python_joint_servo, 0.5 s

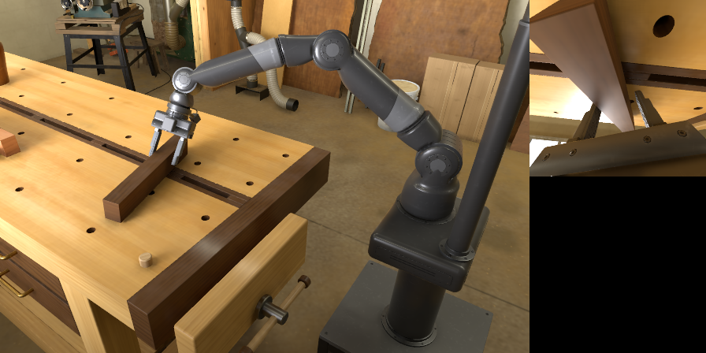R joints -13 47 26 65 11 54 -88, 699 432 985, 3 53 -84, -93 -29 -22, 61. Camera -118 1110 1585, 47 -69 -55, -82 -57 0
arm.servo_j([-0.219, 0.820, 0.448, 1.130, 0.190, 0.944, -1.533])
arm.gripper.move(0.061)

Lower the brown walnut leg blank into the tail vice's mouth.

arm.servo_j([-0.270, 0.932, 0.421, 0.884, 0.186, 1.243, -1.415])
